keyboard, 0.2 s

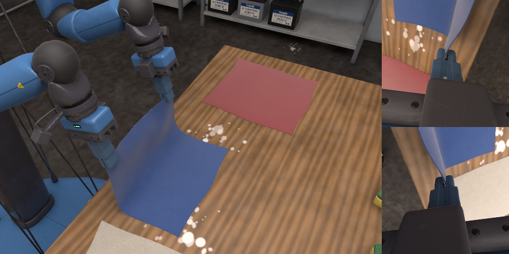R -167 536 460, 26 96 -13, 85 -29 -43, 2. L -59 539 673, 26 96 -13, -85 29 43, 2. Camera 667, 0 69 72, 100 0 0

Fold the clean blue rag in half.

R> d24 f2 s13 i3 j7 x2 L> d24 f5 s13 i4 j7 x2
